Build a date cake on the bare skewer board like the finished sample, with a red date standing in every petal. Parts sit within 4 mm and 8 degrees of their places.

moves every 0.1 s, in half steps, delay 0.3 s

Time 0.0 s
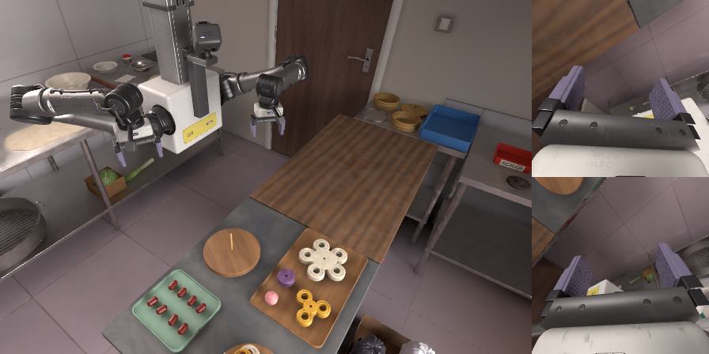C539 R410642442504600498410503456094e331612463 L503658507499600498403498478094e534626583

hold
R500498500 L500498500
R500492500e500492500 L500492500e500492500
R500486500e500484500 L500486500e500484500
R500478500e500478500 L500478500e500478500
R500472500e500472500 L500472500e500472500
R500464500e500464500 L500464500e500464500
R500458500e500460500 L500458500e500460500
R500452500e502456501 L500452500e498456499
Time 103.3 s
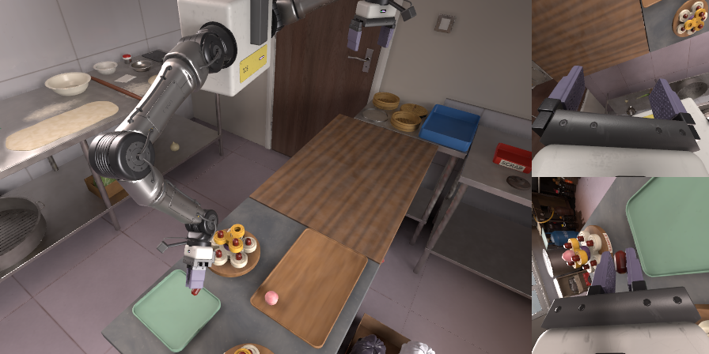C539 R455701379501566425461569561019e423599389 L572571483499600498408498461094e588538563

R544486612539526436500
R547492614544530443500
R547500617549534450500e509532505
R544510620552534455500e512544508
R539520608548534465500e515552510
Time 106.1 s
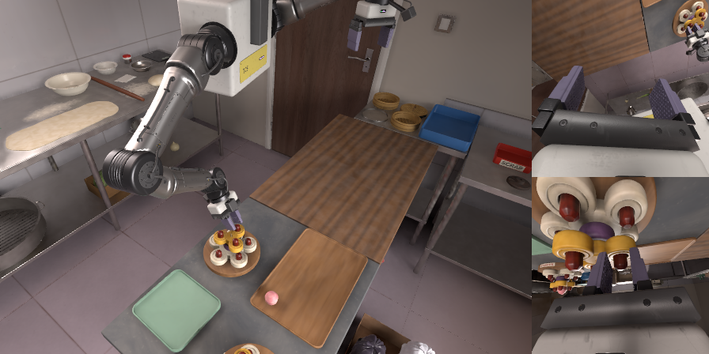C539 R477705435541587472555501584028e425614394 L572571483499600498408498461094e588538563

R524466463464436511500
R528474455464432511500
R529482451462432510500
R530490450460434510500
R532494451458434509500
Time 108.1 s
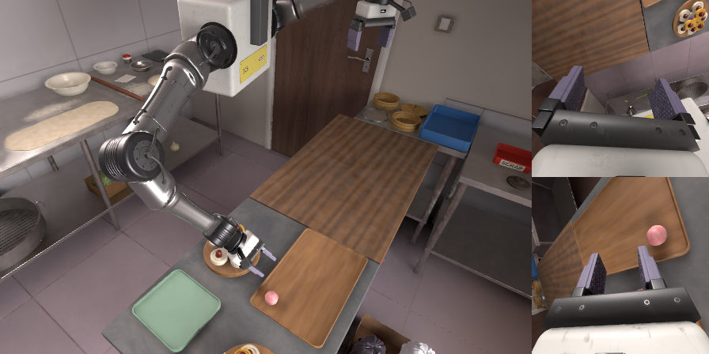C539 R505702390574565485443550435048e431601387 L572571483499600498408498461094e588538563

R512538484457460497500
R507530492467470498500
R501520498477482499500
R498510499490492499500
Re508500499
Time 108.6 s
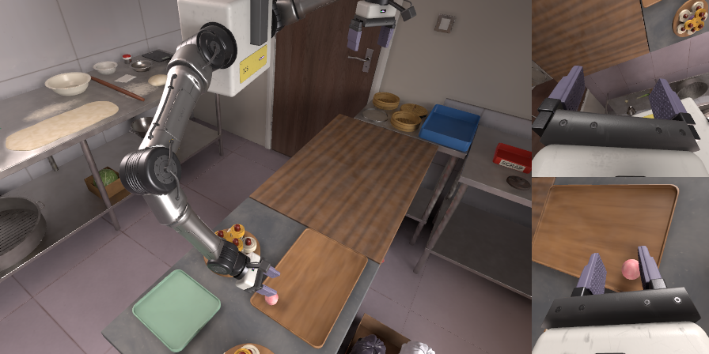C539 R511713382581558493486507401048e439613389 L572571483499600498408498461094e588538563

R501500498500500500500
hold
R499502502
R499510502
R500520500
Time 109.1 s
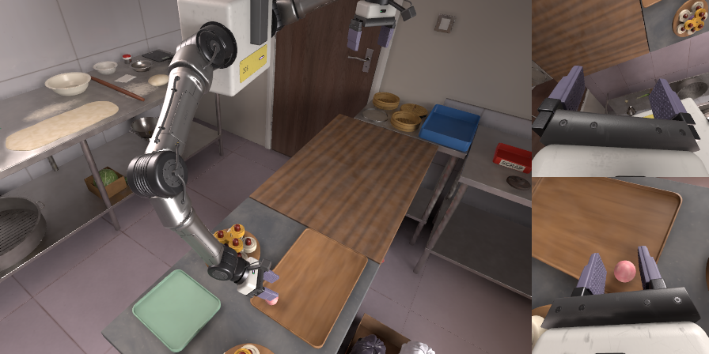C539 R511715381582557494492500400048e441614389 L572571483499600498408498461094e588538563

R500530503
R499536502
R499536502
R500532500
R500524500
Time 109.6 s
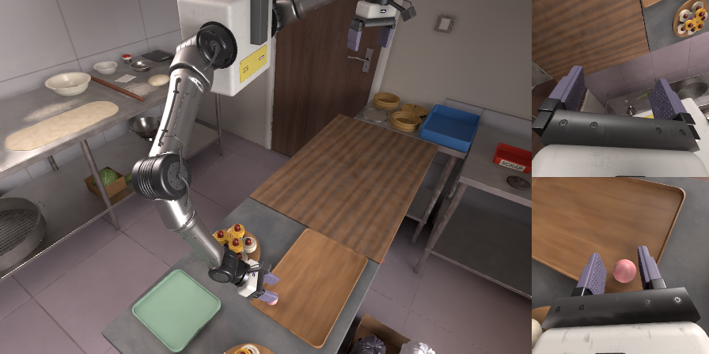C539 R511720382582557494492500400048e444619391 L572571483499600498408498461094e588538563

R500516500
hold
hold
R500500500500500500497
hold
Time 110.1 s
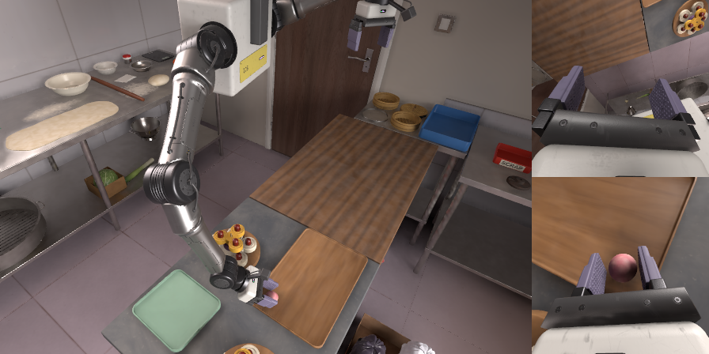C539 R511727382582557494492500400048e446624394 L572571483499600498408498461094e588538563

hold
hold
hold
R500500500500500500497
hold
R500500500500500500497
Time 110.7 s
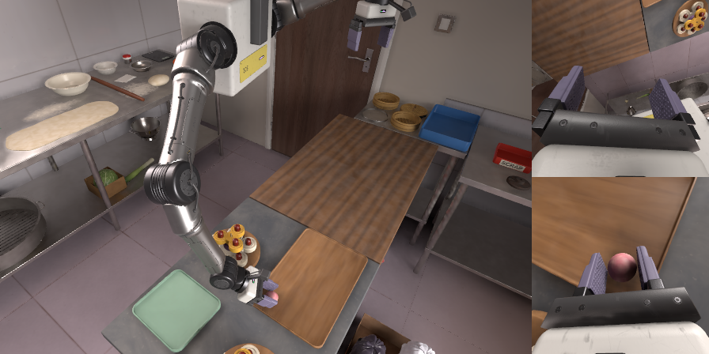C539 R511727382582557494492500400045e446624394 L572571483499600498408498461094e588538563

hold
hold
R500500500500500500497
hold
hold
R500500500500500500497
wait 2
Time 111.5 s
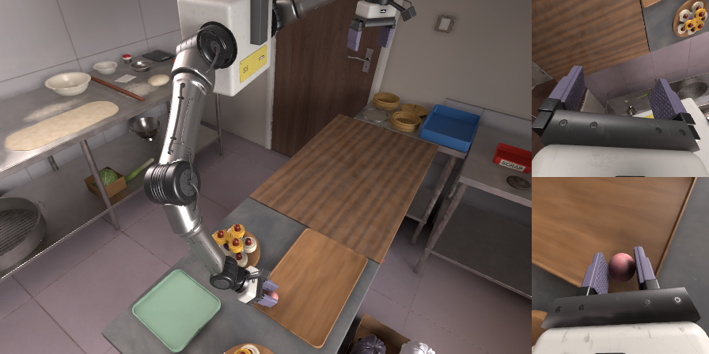C539 R511727382582557494492500400037e446624394 L572571483499600498408498461094e588538563

R500486500
R500466500500500500497
R497444500
R492428509500498500500
R483416523
R473414535500498500500
R463422550500498500497
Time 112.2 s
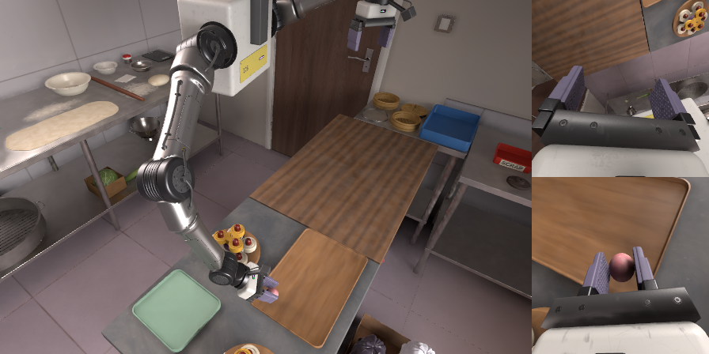C539 R510718382582558494492500400035e440614390 L572571483499600498408498461094e588538563

R455432561501496498500
R450444568
R443458572500498500500
R441470578500498500500
R439480580
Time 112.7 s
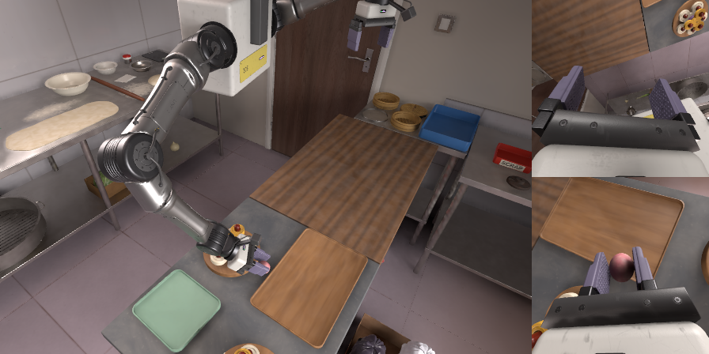C539 R502699393582558495494500400034e428599387 L572571483499600498408498461094e588538563

R439494580501496498500
R441506578
R447520571
R457530556500498500500e507534504
R474532536
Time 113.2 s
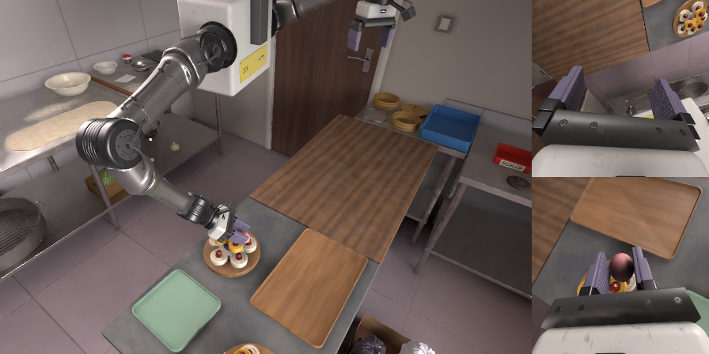C539 R485692416582557497496500400034e421594388 L572571483499600498408498461094e588538563

R490528515
R496518505
hold
hold
hold
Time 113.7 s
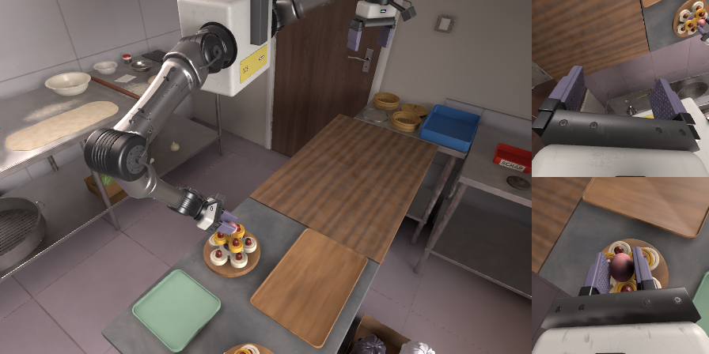C539 R477699426582557498497500400034e423602390 L572571483499600498408498461094e588538563

R501506498
R501512498
R500520500
R499522502
R500520500
R500512500
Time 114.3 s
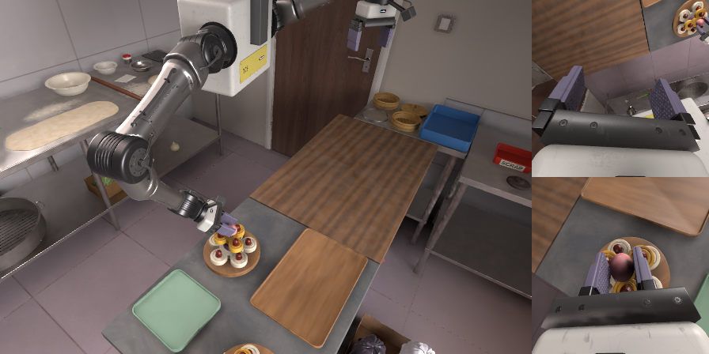C539 R477700426582557498497500400034e423603390 L572571483499600498408498461094e588538563

R500506500
R500502500
hold
hold
R500500500500500500513
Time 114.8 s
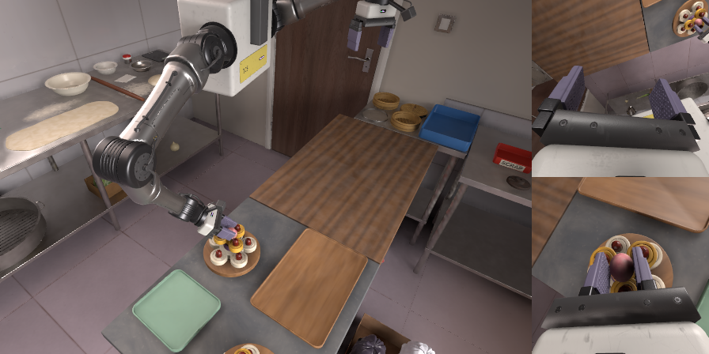C539 R477704426582557498497500400034e424606391 L572571483499600498408498461094e588538563

hold
hold
hold
hold
hold
hold
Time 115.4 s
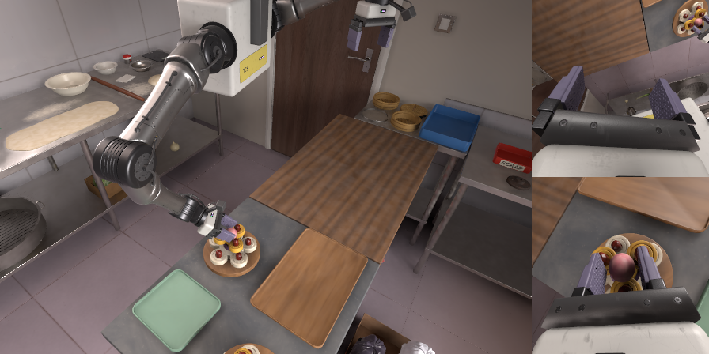C539 R477705426582557498497500400047e424606391 L572571483499600498408498461094e588538563

hold
R500486500
R500468500
R498446499
R493428499500500500533
R479418500
R466416500
R457424500
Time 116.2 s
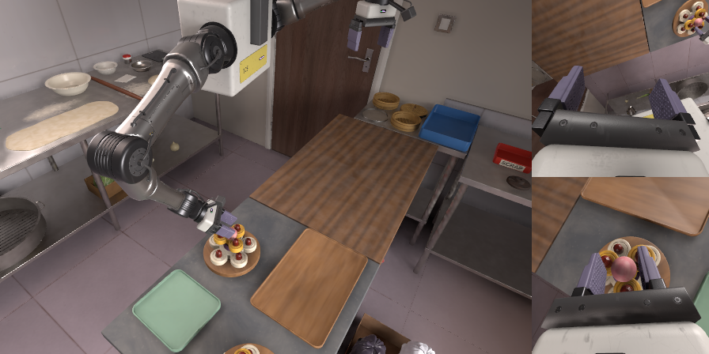C539 R476696426582558498497500400047e421597389 L572571483499600498408498461094e588538563

R455438500
R467456501
R483470501
R494486500
R497496500
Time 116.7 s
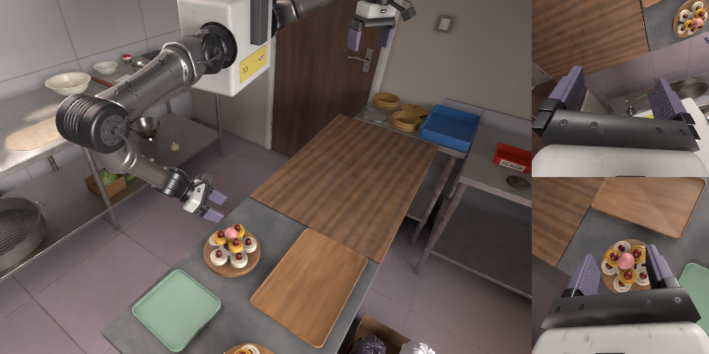C539 R467676426582558498497500400075e415578389 L572571483499600498408498461094e588538563

hold
hold
hold
hold
hold
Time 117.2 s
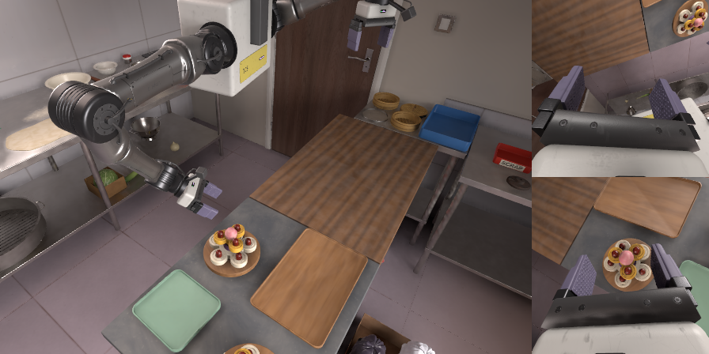C539 R465673427582558498497500400080e414575389 L572571483499600498408498461094e588538563

hold
hold
hold
hold
hold
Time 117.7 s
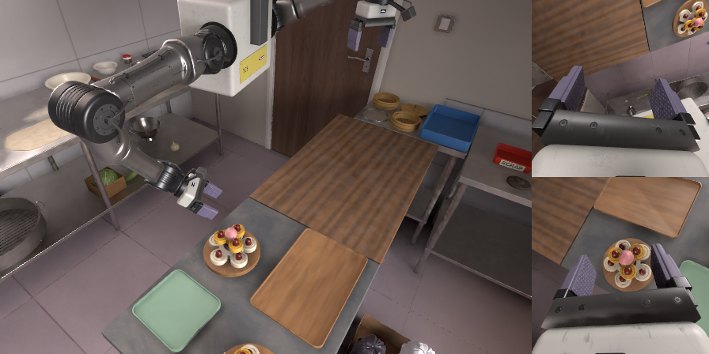C539 R465673427582557498497500400080e414576389 L572571483499600498408498461094e588538563

done
